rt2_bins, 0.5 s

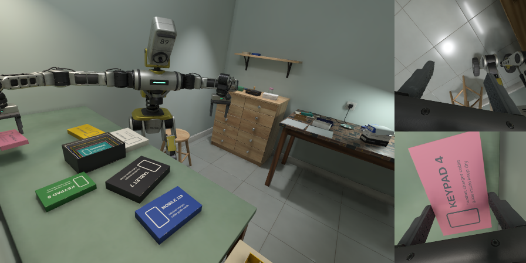R 337 -690 99, 1 0 -100, 55 -84 0, 84. L 370 300 162, 0 0 -100, -34 -94 0, 79. Base. Camera 1289 -275 526, -82 40 -41, 39 91 11

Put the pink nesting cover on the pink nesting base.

0 170 179 144 128 129 193 68 128 128 128 128 128 128 72 128 128 128
